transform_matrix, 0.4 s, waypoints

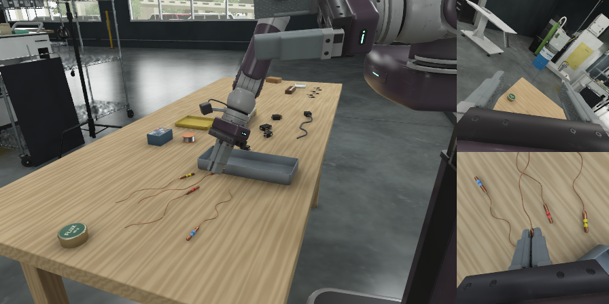R 507 132 66, 30 38 -87, 79 -61 1, 7. L 363 400 414, 99 12 -7, 14 -90 40, 94. Base. Camera 315 827 431, 20 -89 -41, -98 -21 -2
right matrix: 0.532 0.790 0.304 0.507 0.695 -0.613 0.377 0.132 0.484 0.011 -0.875 0.066; gripper: 0.007
left matrix: 0.015 0.141 0.990 0.363 0.411 -0.903 0.122 0.400 0.912 0.405 -0.072 0.414; gripper: 0.094
base: 0.000 0.000 0.000

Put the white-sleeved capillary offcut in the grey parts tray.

right matrix: 0.726 0.565 0.392 0.468 0.497 -0.825 0.268 0.104 0.475 0.001 -0.880 0.088; gripper: 0.000
left matrix: 0.014 0.141 0.990 0.362 0.410 -0.904 0.123 0.400 0.912 0.404 -0.071 0.414
base: 0.000 0.000 0.001
